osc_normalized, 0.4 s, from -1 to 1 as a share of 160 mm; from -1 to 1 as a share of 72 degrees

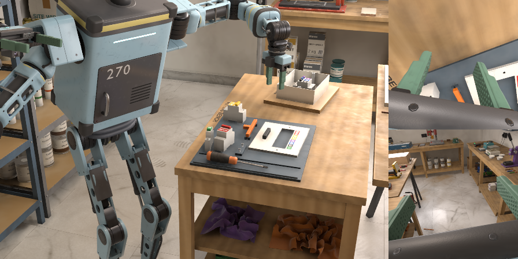R 372 -436 1333, 91 40 -7, 41 -90 15, 110. L 322 514 985, 1 0 -100, 100 -10 1, 57. Base. Camera 1532 -961 1678, -68 60 -43, 66 75 -1

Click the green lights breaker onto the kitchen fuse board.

[0.000, 0.000, 0.000, 0.000, 0.000, 0.000, -1.00, 0.063, -0.580, 0.002, 0.001, -0.003, -0.157, -0.04, 0.000, 0.000, 0.000]
